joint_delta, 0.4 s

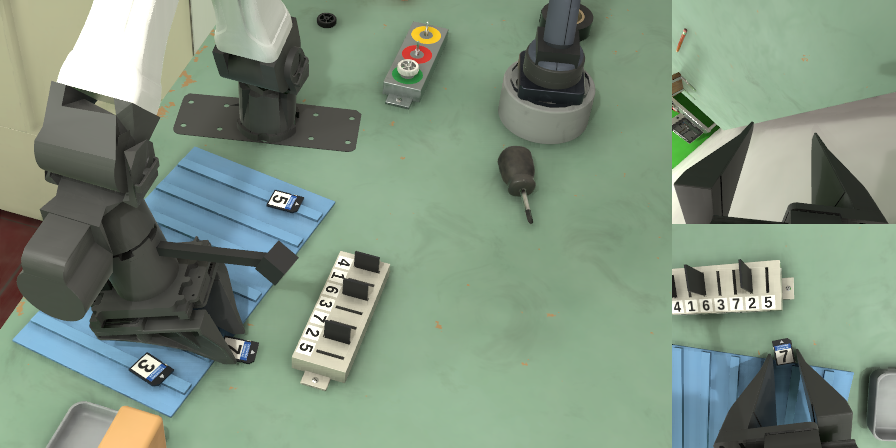R joints -13 19 112 54 73 79, 376 -282 16, -1 30 -95, 100 -4 -2, 31. L joints 2 -33 136 39 83 35, 305 244 119, 60 -15 -78, -35 83 -43, 75. Camera 984 -139 801, -70 -6 -71, -12 99 3

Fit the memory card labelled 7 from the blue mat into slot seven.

R499501500506499497492
